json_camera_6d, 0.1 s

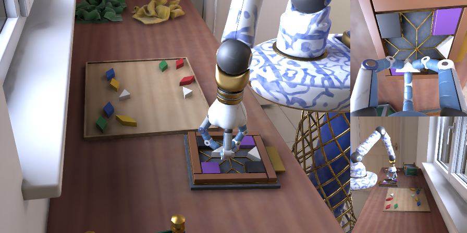R 116 85 1009, -3 84 54, 87 29 -41, 20, tips 0 -19 132, 15 8 133, -15 8 132. Base. Camera 667, 3 -84 -54
{"arm": {"position": [0.116, 0.085, 1.009], "rotation": [0.500, -0.455, 0.737, 0.866, 0.294, -0.405], "gripper": 0.020, "thumb": [0.000, -0.019, 0.132], "index": [0.015, 0.008, 0.133], "middle": [-0.015, 0.008, 0.132]}, "base": [0.000, 0.000, 0.000]}

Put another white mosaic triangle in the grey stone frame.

{"arm": {"position": [0.135, 0.107, 0.987], "rotation": [0.461, -0.469, 0.753, 0.887, 0.269, -0.375], "gripper": 0.005, "thumb": [0.000, -0.017, 0.131], "index": [0.011, 0.007, 0.131], "middle": [-0.012, 0.007, 0.131]}, "base": [0.000, 0.000, 0.000]}
